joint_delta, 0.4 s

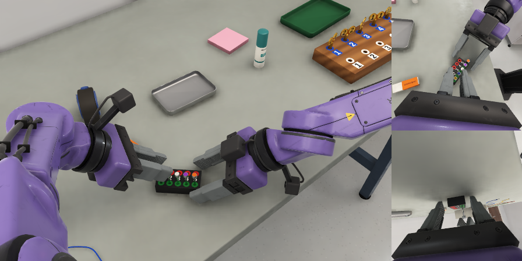R joints 102 34 57 101 63 17 -151, 583 -9 23, 46 62 -64, -80 60 0, 62. L joints 116 3 13 60 57 -77 90, 614 53 67, -10 -70 -71, -99 14 0, 19. Torso joints 673. Camera 258 190 574, 58 -34 -74, -53 -85 -2

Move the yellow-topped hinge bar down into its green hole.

R507507498510501503500500 L565539502491493409575520
